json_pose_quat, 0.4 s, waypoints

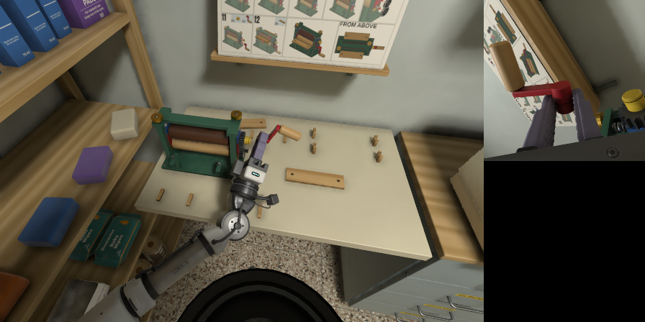R 683 43 177, 92 -16 37, 40 33 -86, 21. Base. Head 10 50. Camera 246 14 605, 64 12 -76, 18 -98 0
{"arm": {"position": [0.683, 0.043, 0.177], "rotation": [0.648, -0.269, 0.494, -0.513], "gripper": 0.021}, "base": [0.000, 0.000, 0.000], "head": [0.183, 0.868]}

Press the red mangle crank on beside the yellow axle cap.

{"arm": {"position": [0.701, 0.043, 0.129], "rotation": [0.574, -0.391, 0.515, -0.502], "gripper": 0.000}, "head": [0.181, 0.868]}
